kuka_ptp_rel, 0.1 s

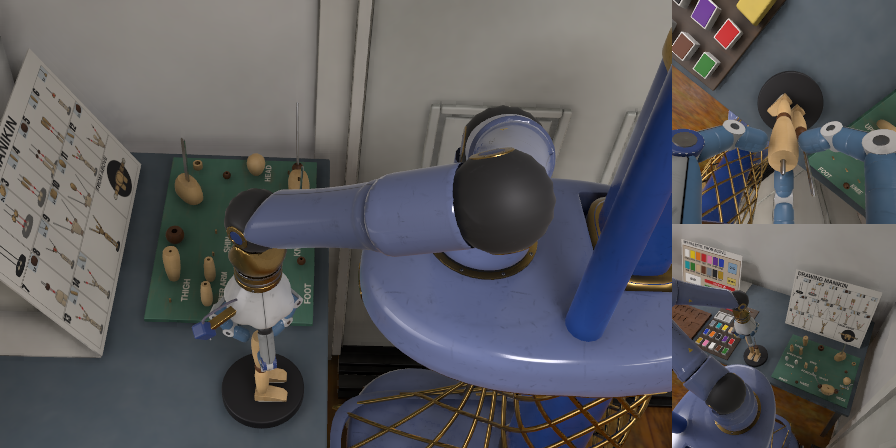R joints -82 54 -70 132 71 53 39, 368 139 155, 0 1 -100, 24 -97 -1, 31, tips 0 -24 132, 19 11 132, -20 12 132. Torso joints 590. Base. Camera 315 808 1160, -4 -66 -75, -100 1 5

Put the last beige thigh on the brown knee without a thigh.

PTP_REL {A1 -0.89, A2 -1.05, A3 -1.79, A4 -0.10, A5 -2.04, A6 0.77, A7 1.08}
GRIP(41.0)
SET_thumb({thumb_x 0.0, thumb_y -2.6, thumb_z 0.0})
SET_index({index_x 2.4, index_y 1.1, index_z 0.0})
SET_middle({middle_x -2.1, middle_y 1.2, middle_z 0.0})
